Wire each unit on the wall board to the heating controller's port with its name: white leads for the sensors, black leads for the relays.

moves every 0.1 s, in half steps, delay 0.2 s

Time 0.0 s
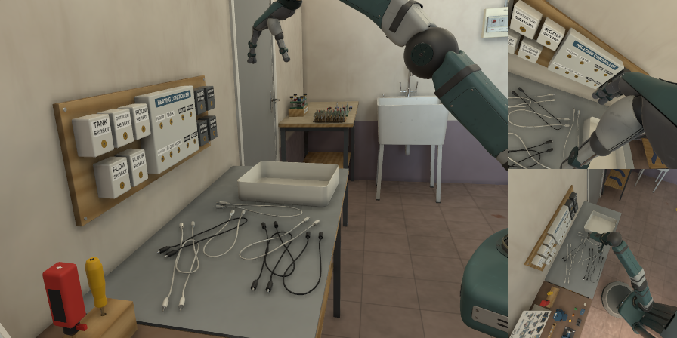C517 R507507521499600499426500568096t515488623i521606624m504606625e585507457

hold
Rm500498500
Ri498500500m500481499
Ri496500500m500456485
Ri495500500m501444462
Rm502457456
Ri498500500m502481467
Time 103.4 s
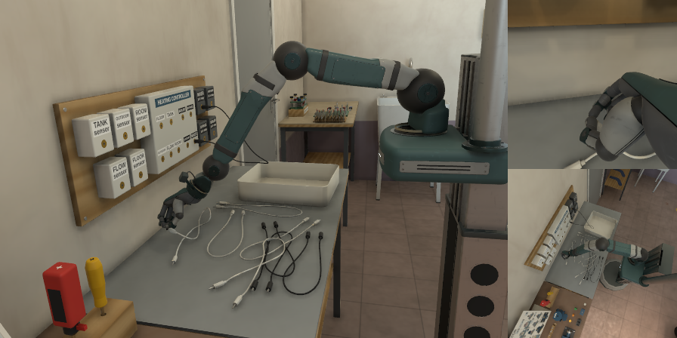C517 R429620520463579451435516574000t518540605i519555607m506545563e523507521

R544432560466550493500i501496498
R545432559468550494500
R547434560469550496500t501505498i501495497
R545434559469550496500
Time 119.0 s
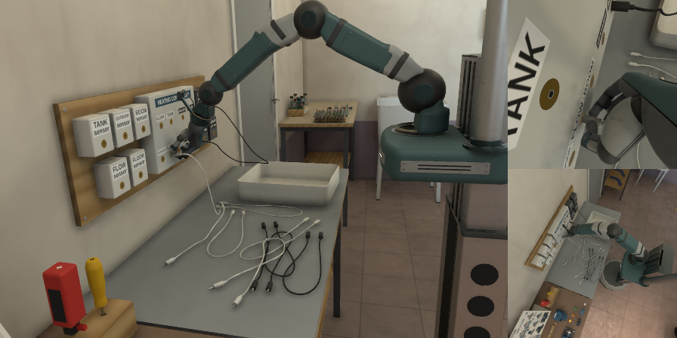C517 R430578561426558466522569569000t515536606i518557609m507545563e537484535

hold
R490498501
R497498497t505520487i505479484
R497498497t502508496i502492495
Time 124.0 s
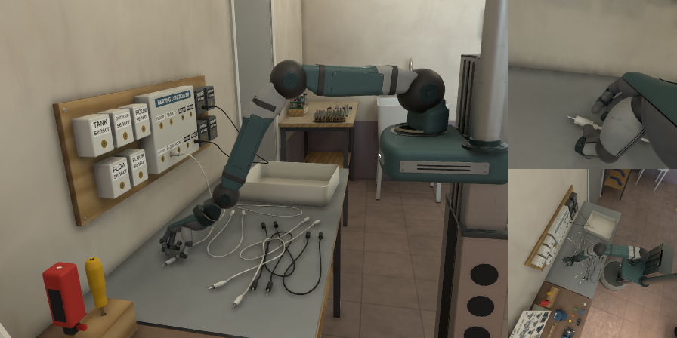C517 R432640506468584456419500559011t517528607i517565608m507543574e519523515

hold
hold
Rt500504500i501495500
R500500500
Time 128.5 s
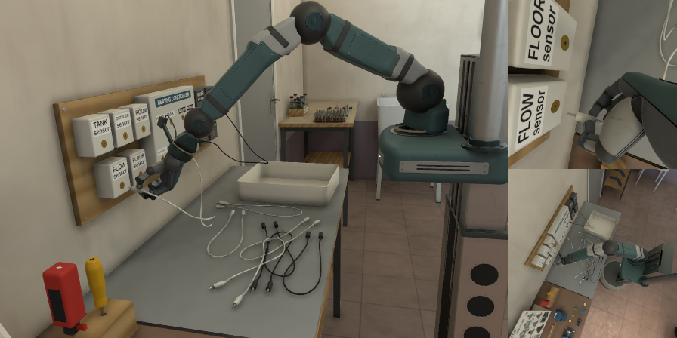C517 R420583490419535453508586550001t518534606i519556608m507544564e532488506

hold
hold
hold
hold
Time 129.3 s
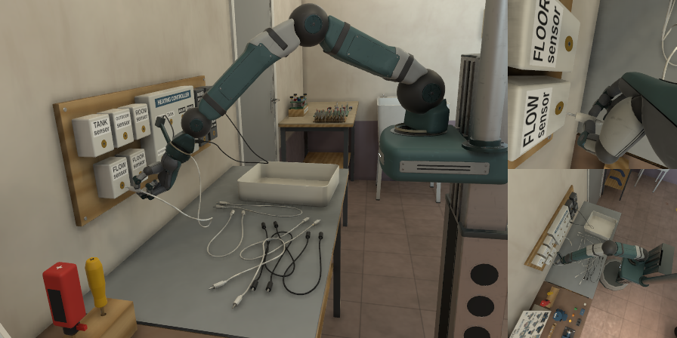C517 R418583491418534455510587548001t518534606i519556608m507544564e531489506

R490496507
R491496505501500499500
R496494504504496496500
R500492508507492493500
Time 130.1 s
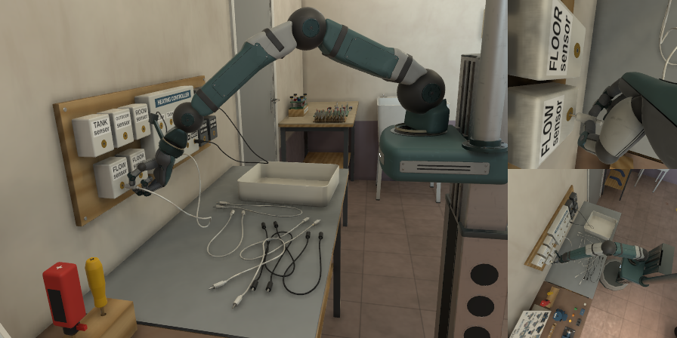C517 R415582493418538457515587548001t518534606i519556608m507544564e530491507

R499500501504494496500i501493496
R497500500t501506498m500501499
hold
hold
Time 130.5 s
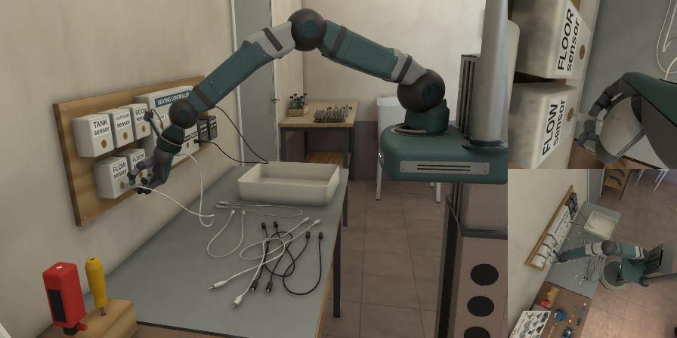C517 R416581494422544454517584552001t518534606i519556608m507544564e530492507

Rt501506497
hold
hold
Rt502509496i502490494
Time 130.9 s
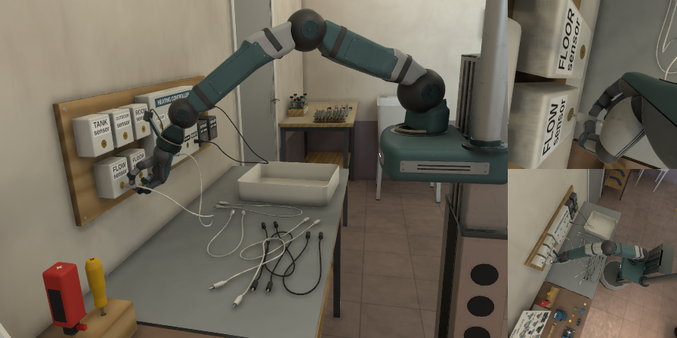C517 R415581494423544454517584552001t518534606i519556608m507545563e530492507

R496498501t503517490i504483488m500499502
R493498501t504525483i506476480m500499501
R489498502t504526483
R484498503t504526482i506475479m500500499
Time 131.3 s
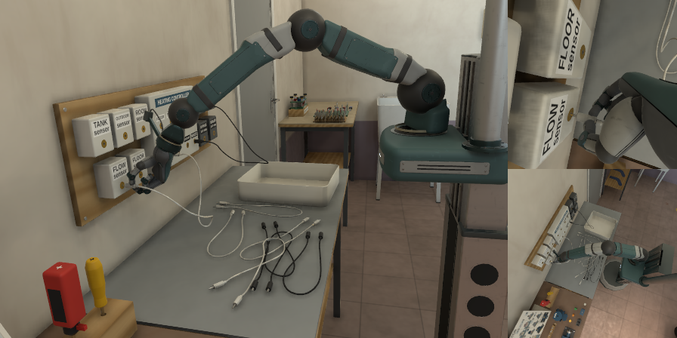C517 R415581494423544454517584552001t518535606i519556608m507545563e530492507

R481498503
R481498503
R479498503
R477498505
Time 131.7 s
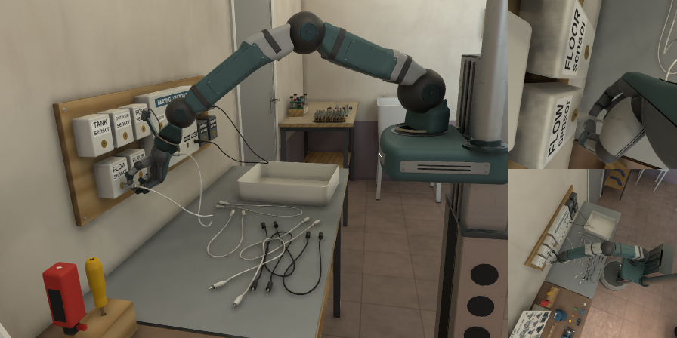C517 R414581494423544455517584552000t518535606i518556608m507545563e529493507

R480496505
hold
hold
R490498501
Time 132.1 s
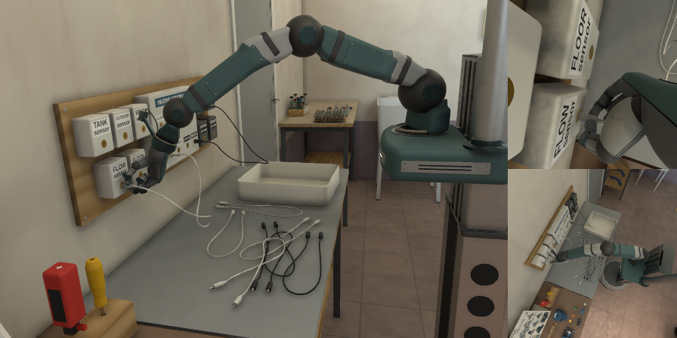C517 R412581494423545455517583552000t517536605i518557608m507545563e528495508

R499498499t504520487i505479485
R500496497500498500500t501507496i502492496
R503494500t500499500i500501500
R517486509t500497500i500503499
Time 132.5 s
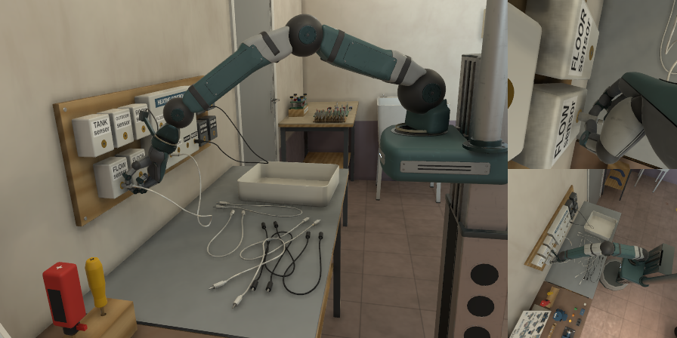C517 R412581494422544455517584552000t517536606i518556609m507545563e528494508

R539476516501502501500t500494500i499504499
R568470503500500500500t500491502i499510499m500499504
R588470490500496500500t500494501i499508500m500499507
R601476486506490500500i499505500m500498507
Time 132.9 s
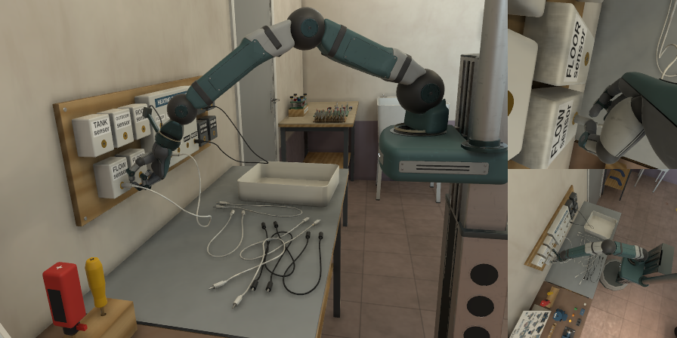C517 R418578496422544455517584552005t517532605i518560608m507545563e534485508

R611484494510482502500m499500506
R614498515518472502500i500499500m499500505
R612510534528462504500
R597518544531460504500
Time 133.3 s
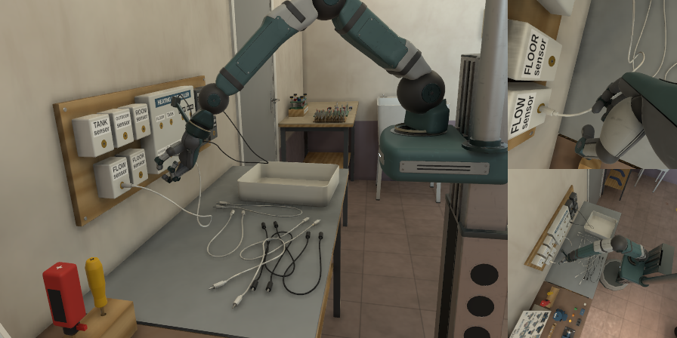C517 R441573494426545450510581558012t517528606i517567608m506543571e548469509

R582520542530464503500
R561518534524472503500
R540512523515482502500
R521506514508490500500
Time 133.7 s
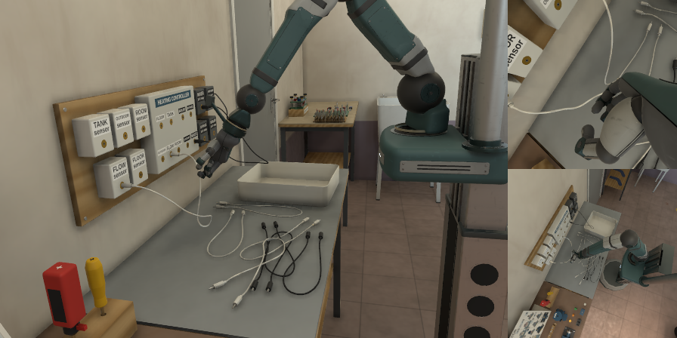C517 R461577503440555442489567574012t517528606i517566608m506543574e555463513

hold
hold
hold
R505510520508492500500
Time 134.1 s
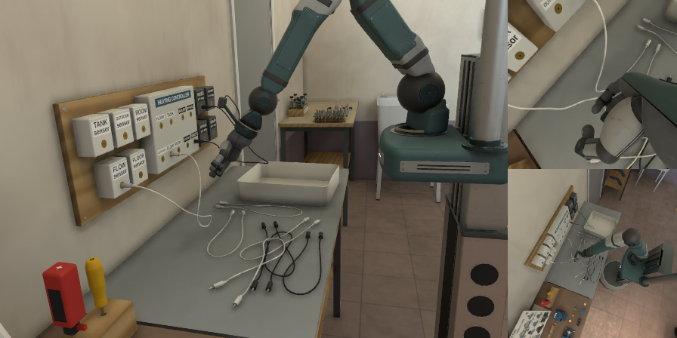C517 R465578505443558441484562577012t517528606i517566608m506543574e556462514

R509522543520480501500
R513532564531470501500
R516538577537464502500
R520542584541460501500
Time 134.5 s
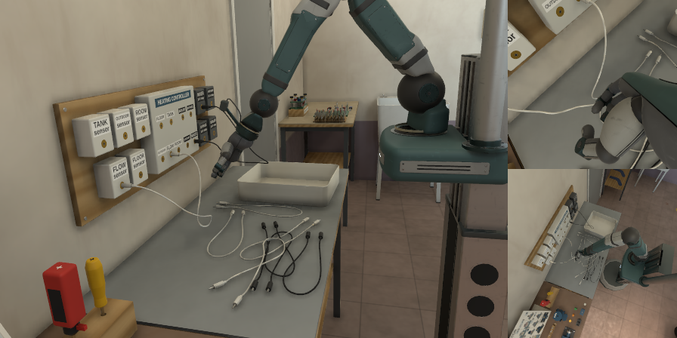C517 R467582511449563442475554580012t517528606i517566608m506543574e555463516

R521542589545458499500
R521544589545456496500
R521544589544456495500
R521544589546458494500
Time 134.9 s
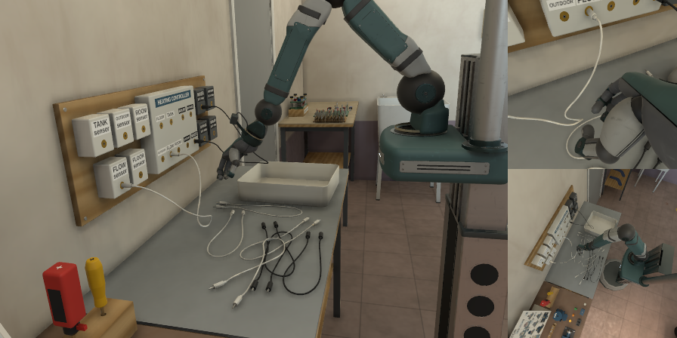C517 R472591529466580451450528582012t517528606i517566608m506543574e551466523

R521544586546458494500
R523544585546456491500
R522544583546456488500
R520544582546458488500
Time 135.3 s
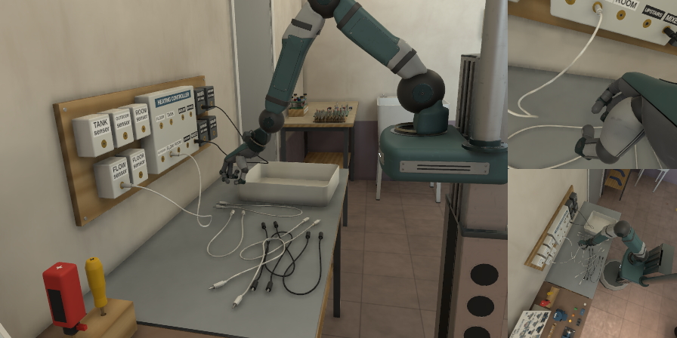C517 R477602548483595473426506567012t517528606i517566608m506543574e547472532

R522546580545458487500
R523546579543458485500
R522544577543460485500
R521540570539464486500
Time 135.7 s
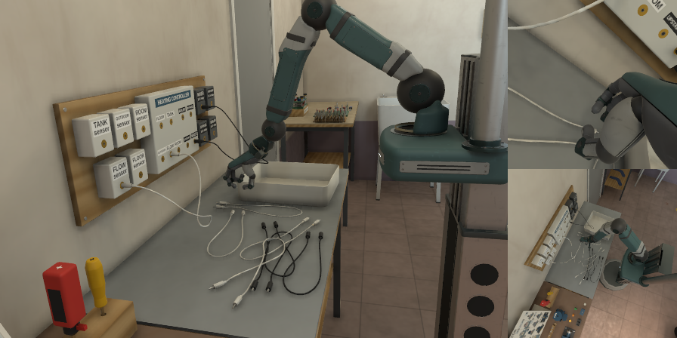C517 R482612566496600502409496541012t517528606i517566608m506543574e544479541

R517534560535468487500
R513526547527474489500
R511518533519482491500
R506510519510492496500
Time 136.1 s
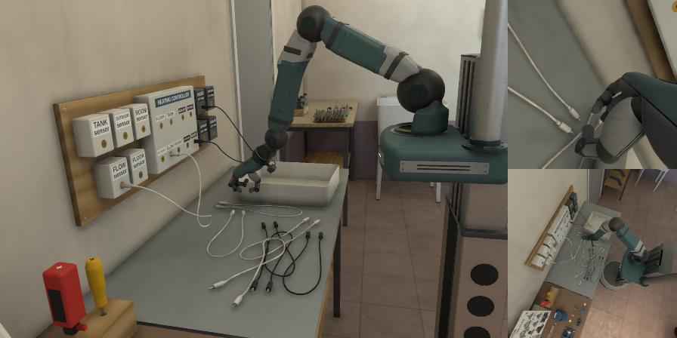C517 R486620581502596529401498515012t517528606i517566608m506543574e541486549

hold
hold
hold
R494522500500500500500
R487546501500498500500
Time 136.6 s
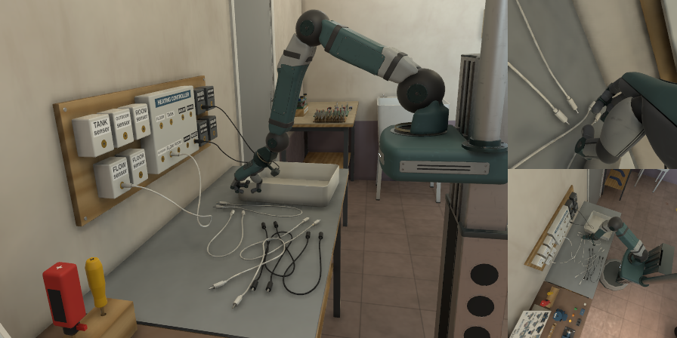C517 R487622585503593535400500509012t517528606i517566608m506543574e541489552

R482562501
R480568502500498500500t501501500
R486560499
R492546500
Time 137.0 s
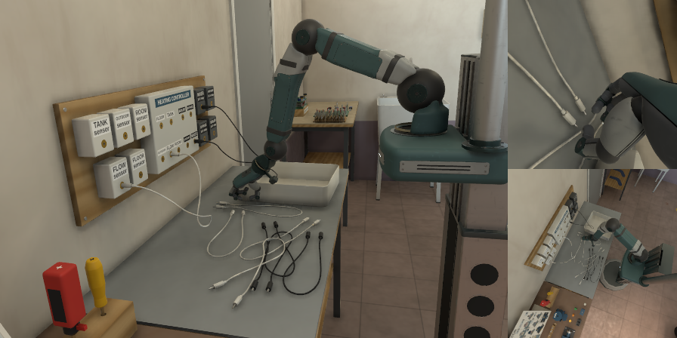C517 R484632585503593535400500508012t517528606i517566608m506543574e536500554

R497534500
R499526499
R499514499
hold
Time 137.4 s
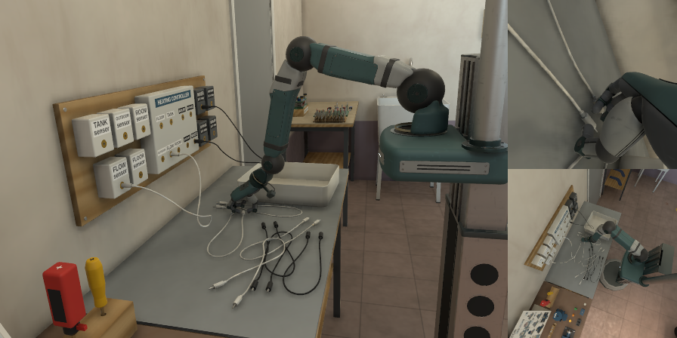C517 R482641585503593535400500507011t518528606i517566608m506543574e534507555

R501502499
Rt500504500i501495500
hold
Rt500504500
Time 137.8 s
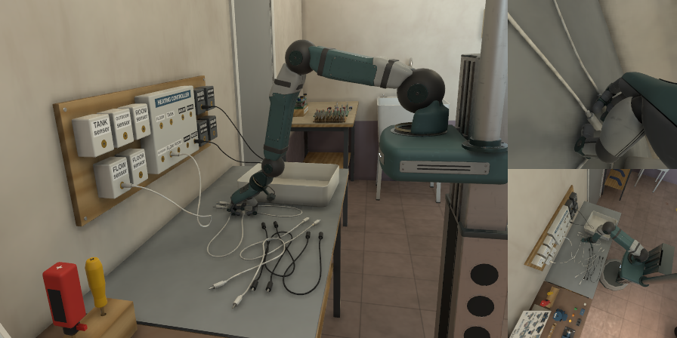C517 R482643585502593536400500507011t518529606i517566608m506543574e533508555

Ri500495500
Rt500502500i500495500
Rt500498500
Rt500496500i501495501
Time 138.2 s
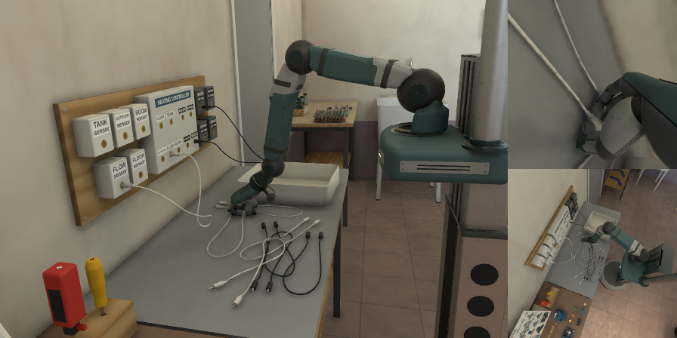C517 R482643585502593535400500507003t518533607i518560608m506543574e533508555

Rt500500499i500499499
Rt500505498i500497498m500501498
Rt501509497i501495497m500500497
hold
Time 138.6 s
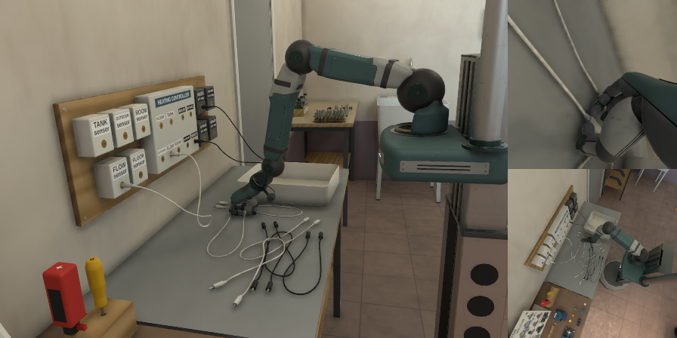C517 R482643585503593535400500507003t518531606i519556607m506543574e533508555

Rt500505498m500500497
Rt500505498i501494497m500500497
Rt500506498m500500497
Ri501493497m500500497
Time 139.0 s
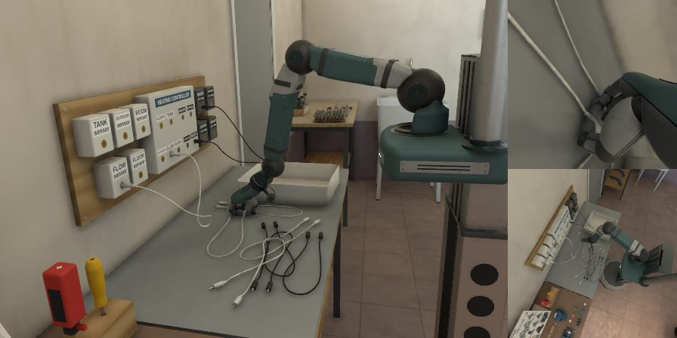C517 R482643585503593535400500507001t518534606i519557607m506543571e533508555

R500498500m500500497
R500496500
R500480500m500500497
R501458501t500503499i501496498
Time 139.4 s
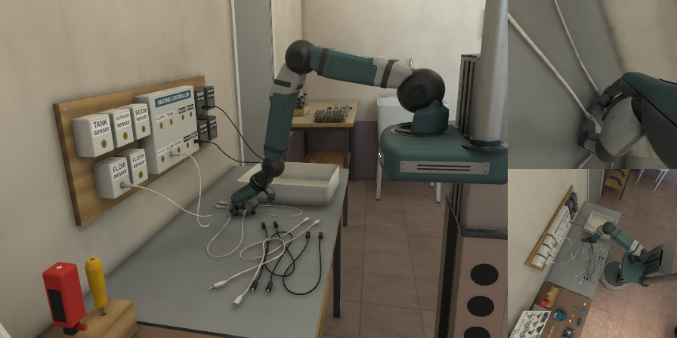C517 R482642585503593535400500507001t518534606i519556608m506543567e533508555

R498436491503492497500t500502499m500501498
R493422471509482492500
R488416451513468488500m500501500
R485418436516458482500t500503499m500500501
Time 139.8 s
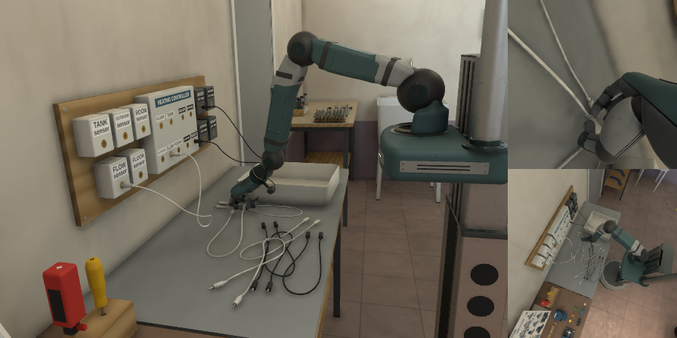C517 R482634584503593536400501505001t518534606i519556608m506544564e535501553

R482420424519452480500t500504498i500495497
R483422421521448481500t500505498m500500499
R483424421522448483500i501494496
R484424420521448484500t500506497
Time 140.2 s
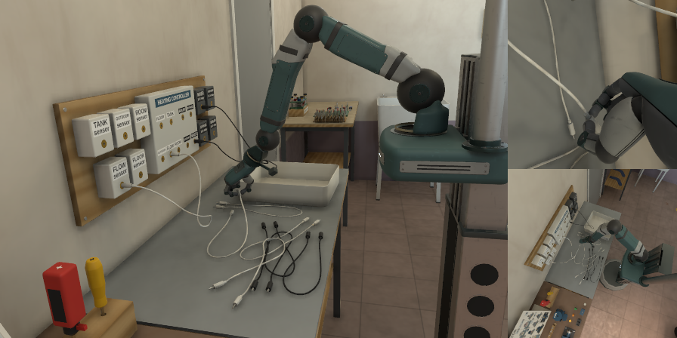C517 R479616572500588548404513477001t518534606i519556608m506544564e539485542

R484424420521448484500t500507497i501493496m500501499
R484424423522446485500i501493496
R479426427522446485500i501492496
R469428431520448487500
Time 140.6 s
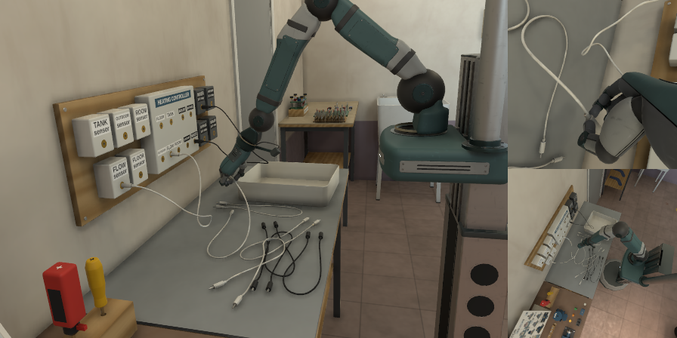C517 R475599556489579560422530445001t518534606i519556608m506545563e546472530

R449438449519452488500
R420456475519458488500
R402476500516468491500
R399494516512480495500
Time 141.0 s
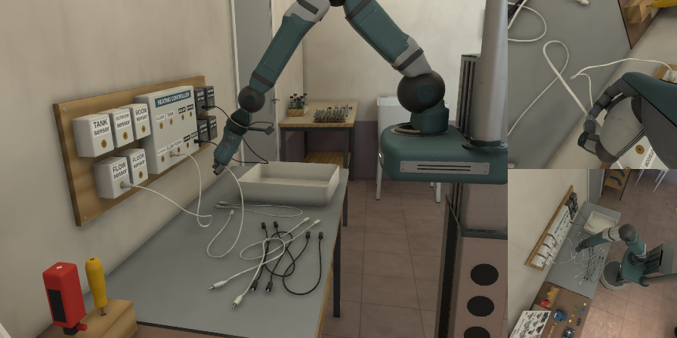C517 R465582542470570565454549426001t518534606i519556608m506545563e550467522

R407502525506490497500
R418506523504496499500
R434504520
R451502515
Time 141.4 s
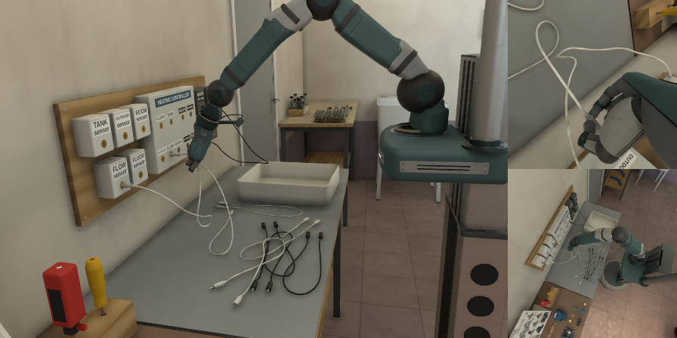C517 R446581545464567565467556424001t518534606i519556608m506545563e542475523

R470500508
R487500504t500506498i501493496
Rt500503499i501495497
Ri501496497m500500501
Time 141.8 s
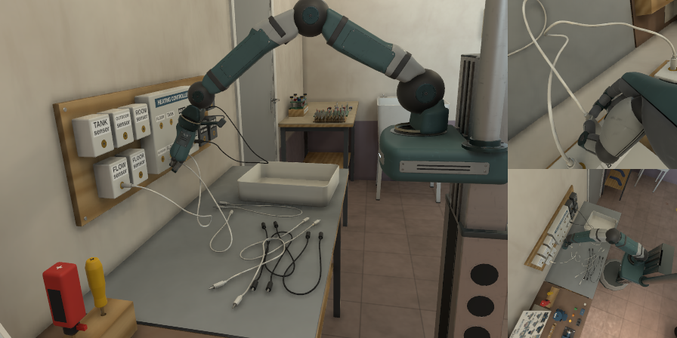C517 R435582548464566566467557425001t518534606i519556608m506545563e535483525

Rm500499502
R496498501499500496500
R489496502496504490500
R487498504496506490500
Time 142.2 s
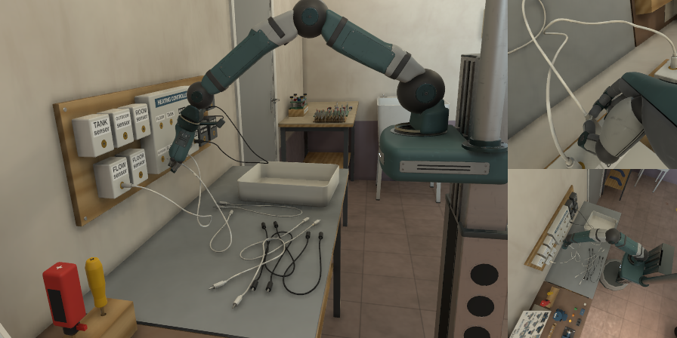C517 R435582548464566566467557425001t518534606i519556608m506545563e535484525

R487498504
R490496504
R490496504500500500500
R491496502502498496500
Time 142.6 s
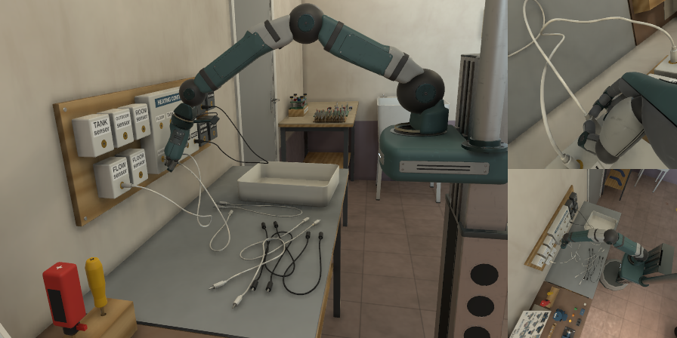C517 R432581549469570565468557424001t518534606i519556608m506544564e533487525

R494492500503492492500
R497490497503490489500
R499490496502490490500t500504499i501494497
R497494497500492492500t500505498m500500499
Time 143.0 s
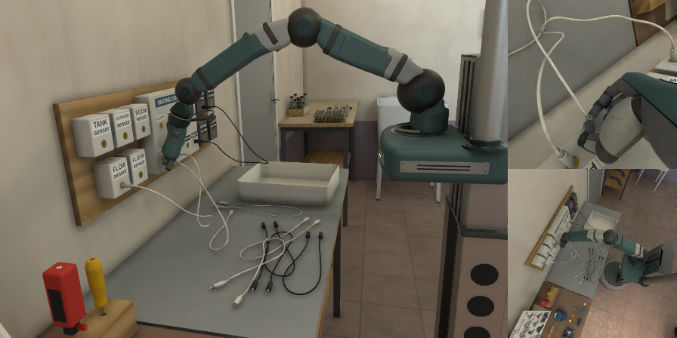C517 R431580549470570565472559424001t518534606i519556608m506544564e531489525

R497496500499500490500t500506498i501493496m500501499
Rt500507497
Ri502492495
R499500501500502500500m500500499
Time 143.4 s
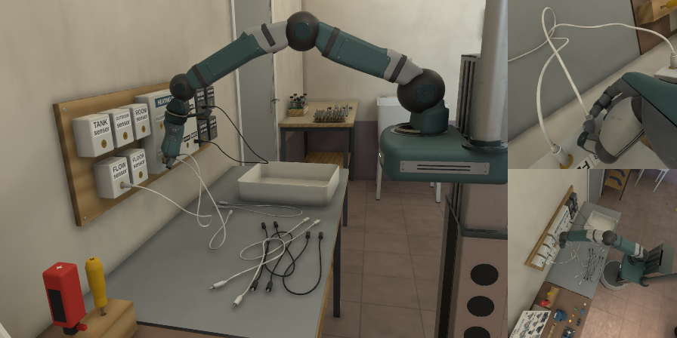C517 R431579548473572564480561423001t518534607i519556608m506545564e530493525

hold
R500500500i501493496
Ri501492496
R497500500t500510495i501490494
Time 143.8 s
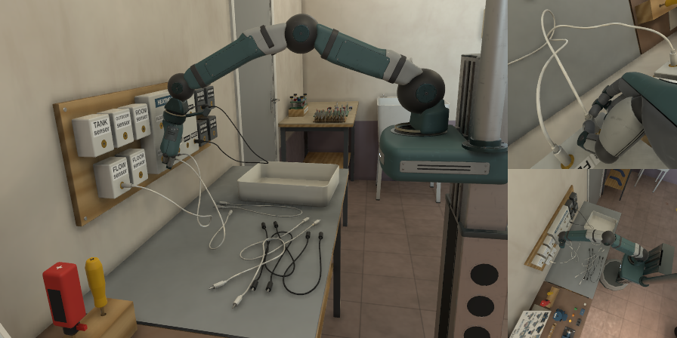C517 R431579548474572564480561423001t518534607i520556608m506545563e530493525

R494500503t500507497i501492495
R491500502i501493496
R488500505500500500500t500508497i502492495
R490502504t500509496i502490494
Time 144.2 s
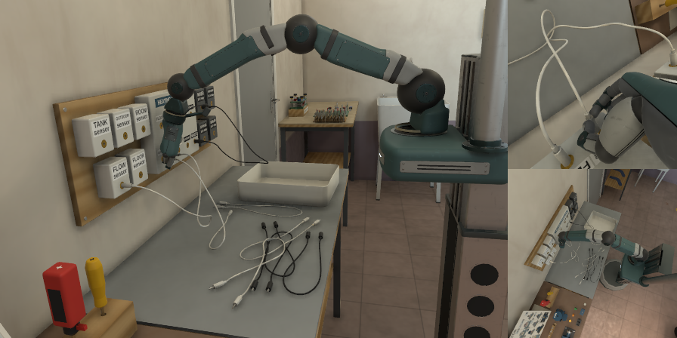C517 R431579548474572564480561423001t518534607i519556608m506545562e529494525

R491500502t499511495i501489493
R491500502t499512494
Rt499513493i497489493
hold
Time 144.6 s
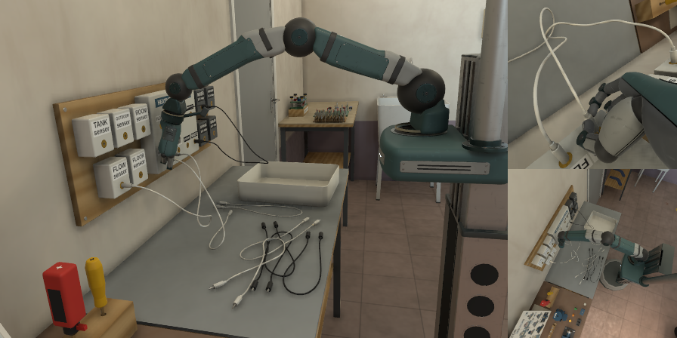C517 R429579549474572564480561423001t519534607i524554607m506545562e528495526

hold
Rt500513493
R496500501
hold
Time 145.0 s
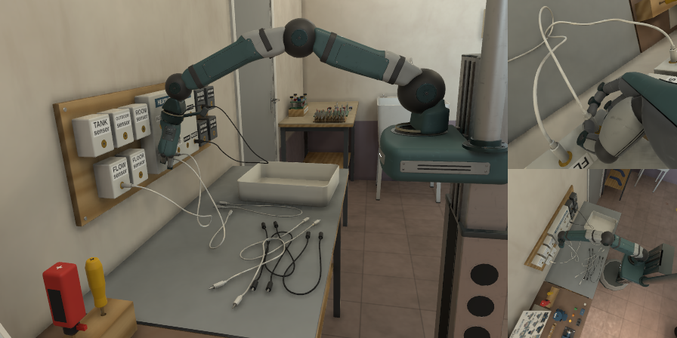C517 R429579549474572564479561423001t519534607i522555607m506545562e528496526

hold
hold
Rt501516491i499486490
R493500501t502524484i501480483m500500501
R489500502t503527481i502477480
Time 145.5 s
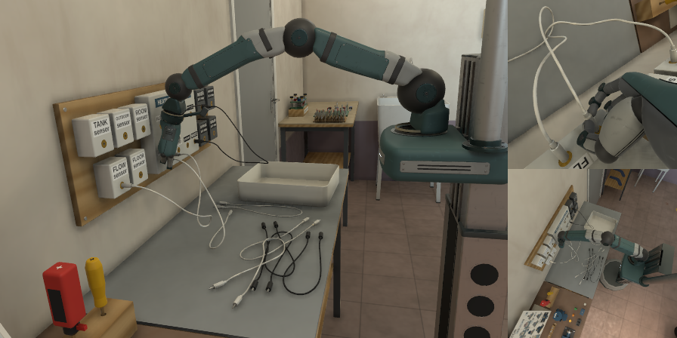C517 R429579549474572564480561423001t519534607i522555607m506545562e528495526

R486498505t503528481i504476479
R480496508
R478496509m500500499
R477496507
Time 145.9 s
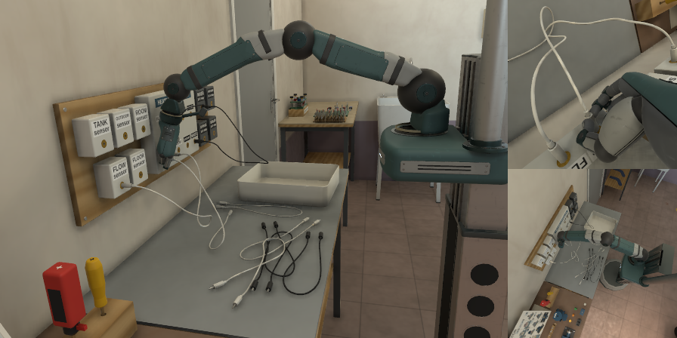C517 R428579549474573564480561423000t520535606i519556608m506545563e528497526

R473496509
R476498509
hold
hold
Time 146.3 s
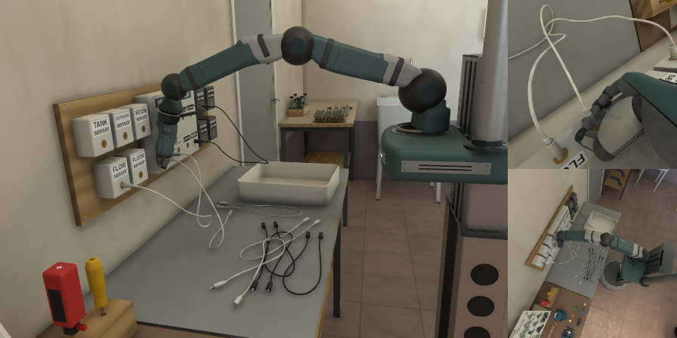C517 R427579549475573564481561423000t523536606i519556608m506545562e526500526

R491498505
R501498501t499521487i504480486
R503498503t499508496i501492496
R504494502t500499500i500500499
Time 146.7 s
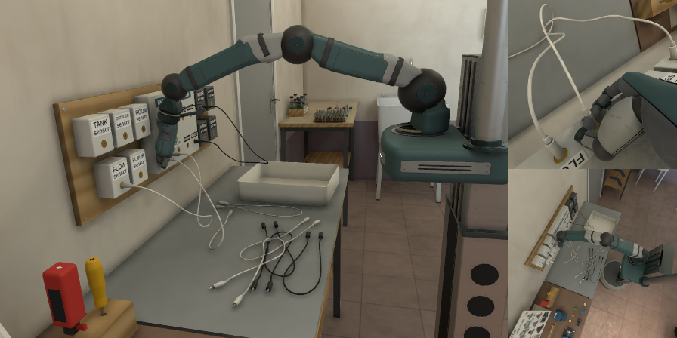C517 R427579549474572564480561423000t523536606i519556609m506545562e527498526

R508482490500498500500t501497500i501502499
R517470477500496500500t501494500i500504499
R541464468500496500500t498491501i499511499m500499505
R565464468t496494500i499509499m500498507
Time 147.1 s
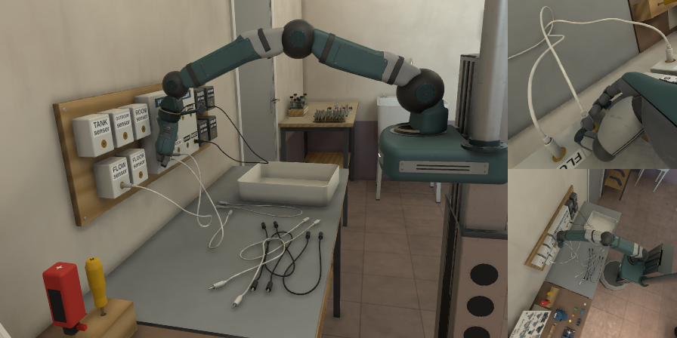C517 R428576548473572564481561423002t523534606i519558609m506545562e528496526

R586470473499502499500t495497500i499505499m500499509
R594480482496510496500
R576498504490528492500m500500505
R550514522488544490500t499500500m500500503
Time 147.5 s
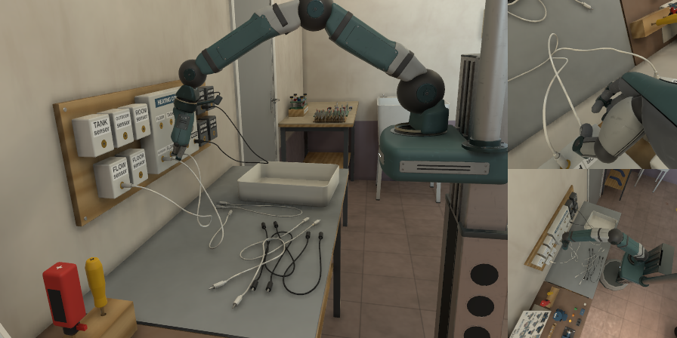C517 R446569541474573563480560422012t519527606i518567607m506543571e541476522

R525524531486548488500
R513524529489542491500
R507518523492532494500
R505512517496520496500
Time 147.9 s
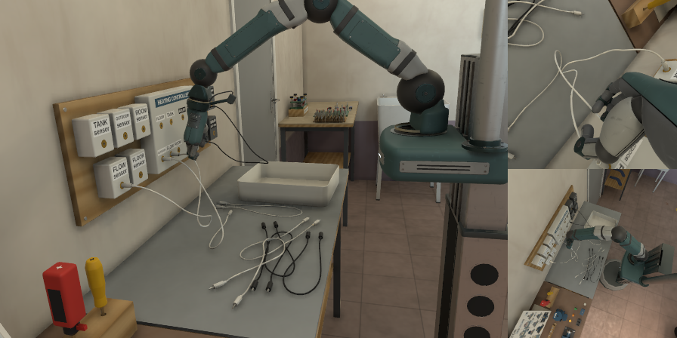C517 R454573546497579561462555426012t518528606i518566607m506543574e542475524

R502506509497510497500
hold
hold
R526500493498504504500
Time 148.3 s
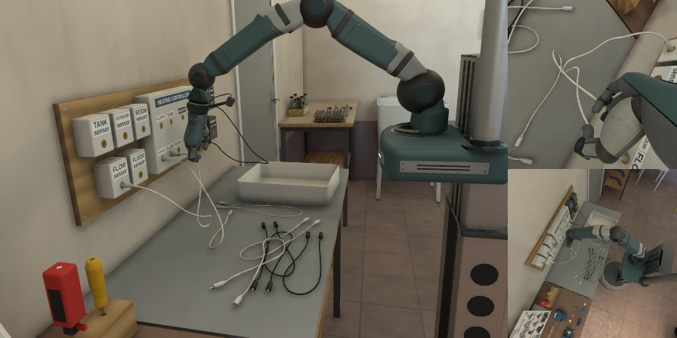C517 R455575549507581558454554430012t518528606i518566607m506543574e540478526

R553500487498512510500
R582502483497520514500
R596512486495526518500
R580538514493536522500
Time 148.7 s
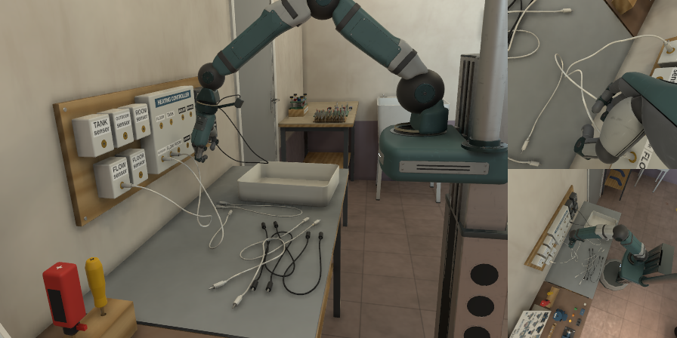C517 R463575547507582557447551432012t518528606i518566607m506543574e544473525

R553562546492546524500
R522578569492548524500
R502580579492546524500
R495582580493544522500
